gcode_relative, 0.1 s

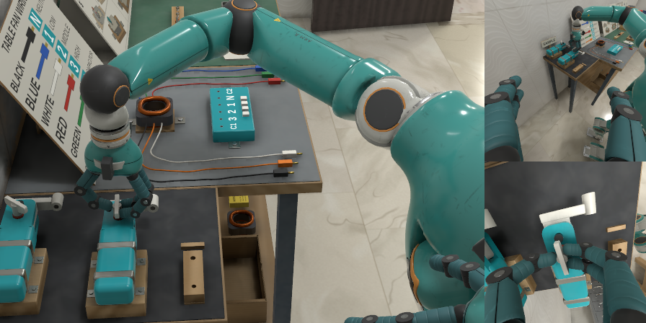R 461 -433 82, 0 0 -100, -84 54 0, 10, tips 0 -20 127, 12 5 131, -12 9 131. L 330 107 328, 32 -83 -46, -94 -34 -5, 126, tips 0 75 145, 12 -74 147, -12 -74 147. Base. Camera 726 516 907, -37 -71 -60, -89 46 0

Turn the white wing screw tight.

T1 G91 G1 X0.0 Y0.0 Z0.0 A0.0 B0.0 C0.0 S19.3
T1 M100 (index) 0.0 4.9 -0.5
T1 M100 (middle) 0.0 3.3 -0.5
